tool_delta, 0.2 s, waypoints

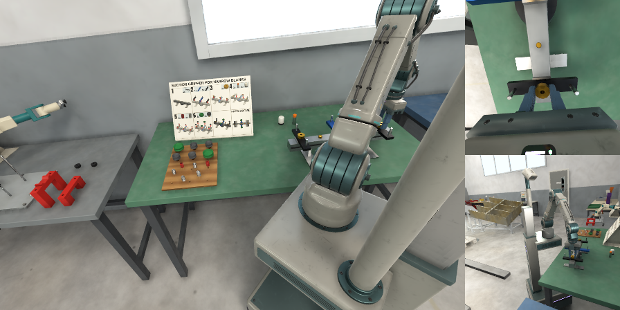R 578 531 790, 0 100 0, -11 0 99, 28. Base. Camera 1451, -6 63 77, 100 9 0

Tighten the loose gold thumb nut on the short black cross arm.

R500500501500500501472 B500500500
